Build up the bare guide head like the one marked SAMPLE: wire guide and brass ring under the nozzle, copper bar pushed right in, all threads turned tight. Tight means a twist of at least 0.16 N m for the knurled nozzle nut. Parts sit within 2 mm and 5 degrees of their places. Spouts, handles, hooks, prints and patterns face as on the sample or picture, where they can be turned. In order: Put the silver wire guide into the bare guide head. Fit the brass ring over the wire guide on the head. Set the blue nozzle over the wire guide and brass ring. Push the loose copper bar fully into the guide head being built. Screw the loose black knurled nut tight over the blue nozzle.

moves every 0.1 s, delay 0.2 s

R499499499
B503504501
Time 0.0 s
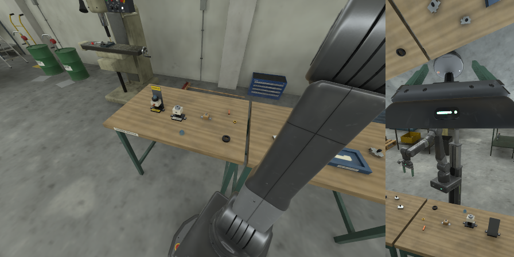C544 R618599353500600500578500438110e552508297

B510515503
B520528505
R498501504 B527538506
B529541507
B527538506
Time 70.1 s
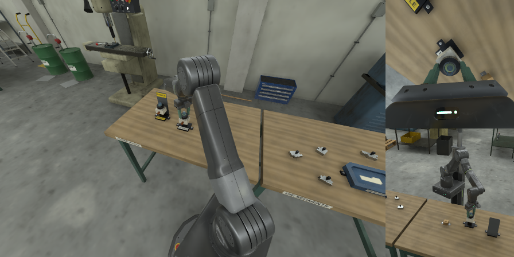C544 R486642429500600500591500541051e504539349

R501499500500555500500
R501499500500555500500
R501499499500554499500
R501499499500554499500
R501499499500554499500
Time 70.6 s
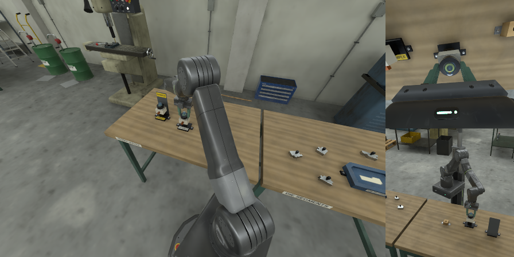C544 R486642429500600500583500444051e504539349

R501499500500554499500
R501499500500555499500
R501498500500553500500
R501498499500547500500
R501498499500539500500
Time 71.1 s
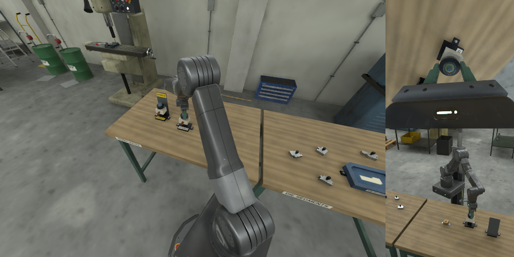C544 R486642429500600500506500400051e504539349

R501498499500530500500
R501498499500521500500
R501498499500512500500
R500498500
hold
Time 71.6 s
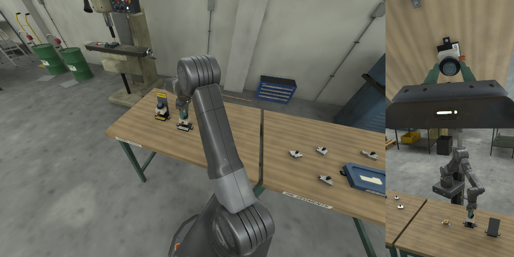C544 R486642429500600500451500413051e504539349

R500498500500500500500
hold
R500498500500501500500
R500498500500507500500
R500499500500513500500
R500499500501510500500
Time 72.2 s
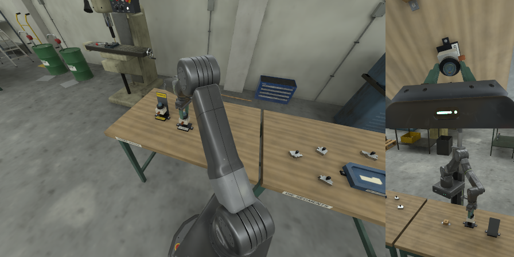C544 R486642429500600499446500416050e504540349

hold
R501499499500504500500
hold
hold
R501499499500503500525
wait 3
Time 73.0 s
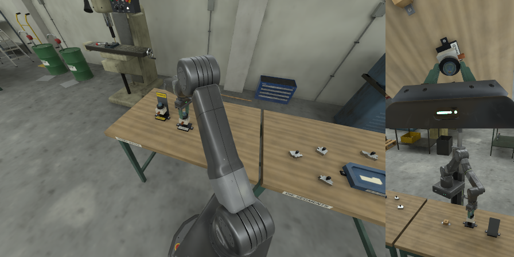C544 R486642429500600500441500420050e504539349

hold
R500498499
hold
R500499499
R500498499
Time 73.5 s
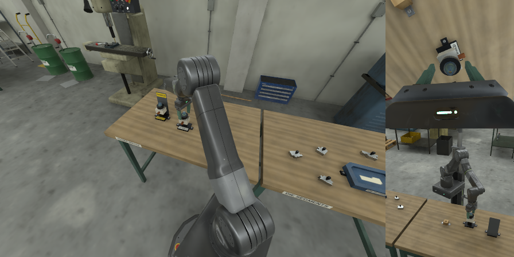C544 R486642429500600500439500421075e504539349

R500491499
R500482499
R501473498
R501467498
R502464494
R503465489
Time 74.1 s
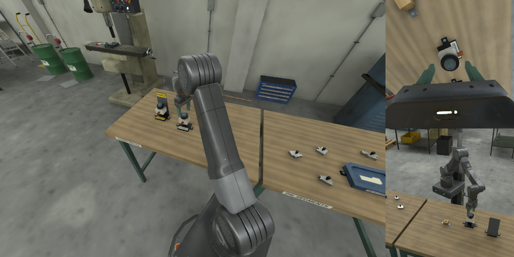C544 R486633429500600500438500421075e505536346

R505468483
R507473479
R506480482
R504487487
R502494493500500500500
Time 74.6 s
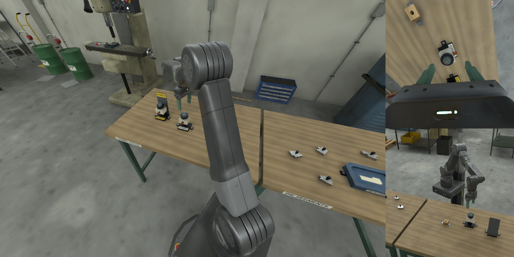C544 R488617422500600500439500421075e509526336

hold
hold
hold
hold
hold
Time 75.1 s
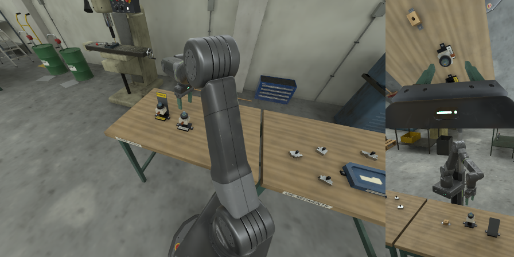C544 R489614420500600500439500421075e510525335

hold
hold
hold
hold
hold
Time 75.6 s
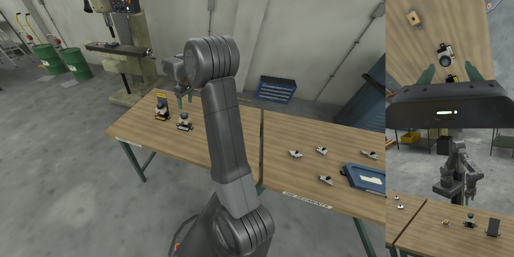C544 R489614420500600500439500421075e510525335

done
